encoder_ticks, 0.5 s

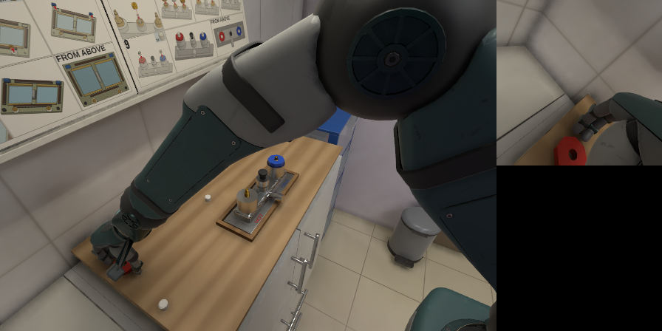R joints -9 36 103 3 0, 657 111 72, 2 0 -100, 99 16 2, 58, tips 15 11 124, 23 83 126, 6 83 125. Torso joints 582. Base. Camera 268 228 553, 43 -67 -61, -85 -52 -2
1944,2453,3221,2084,2045,58,15,11,124,23,83,126,6,83,125,582,0,0,2048

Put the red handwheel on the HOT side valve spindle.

1944,2453,3222,2081,2044,41,15,18,124,23,74,126,6,73,125,582,0,0,2048
